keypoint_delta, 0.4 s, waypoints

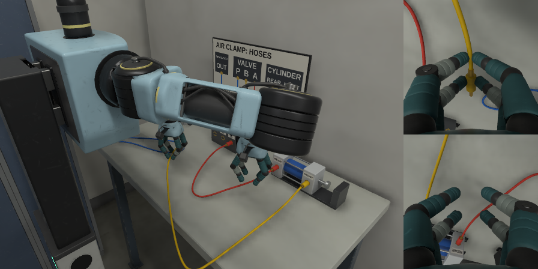R 127 514 670, 0 100 0, -90 0 43, 25, tips 18 -20 131, 19 21 131, -19 21 131, -19 -21 131. L -121 554 869, -1 100 0, -93 0 37, 2, tips 19 9 132, 19 -10 132, -19 -12 131, -19 13 130. Base. Camera 645, -1 48 87, 100 3 0

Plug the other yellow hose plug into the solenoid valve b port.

R500500500504500498496500502t500499500i500500500m500500500r500500501 L616521614506501506488501495t500469479i500542466m500539471r500461473 B500500500
